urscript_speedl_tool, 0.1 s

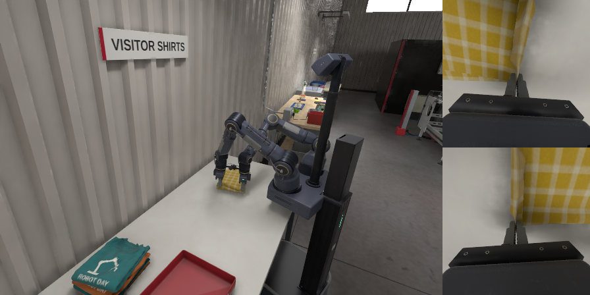R 175 853 1331, 1 100 0, 18 0 98, 3. L 27 853 1367, 0 100 0, -18 0 -98, 3. Base. Camera 889, 2 39 92, 100 -4 0

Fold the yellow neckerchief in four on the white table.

speedl(in_tool([-0.005, 0.032, -0.002, 0.00, -0.01, 0.08]), a=5) # right
rq_move(242) # right
speedl(in_tool([0.002, -0.045, 0.000, 0.00, 0.00, 0.07]), a=5) # left
rq_move(249) # left
set_base([0.000, 0.000, 0.10])
